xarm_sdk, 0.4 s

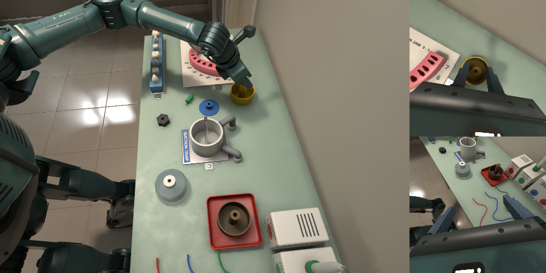R 315 -258 161, 49 63 -60, 87 -41 28, 110. L 650 296 86, 49 17 -85, 30 -95 -2, 38. Base. Camera 490 -208 609, 3 51 -86, 100 -9 -2
right.set_servo_cartesian([315.2, -258.0, 161.4, 155.0, -48.2, 84.1])
right.set_gripper_position(850)
left.set_servo_cartesian([649.6, 296.4, 85.6, -179.0, -31.3, 17.0])
left.set_gripper_position(297)
base.move(0.0, 0.0, 0.0)

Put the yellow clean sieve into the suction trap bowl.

right.set_servo_cartesian([315.1, -257.9, 161.5, 155.0, -48.2, 84.1])
left.set_servo_cartesian([649.5, 296.4, 66.1, -179.2, -31.4, 17.2])
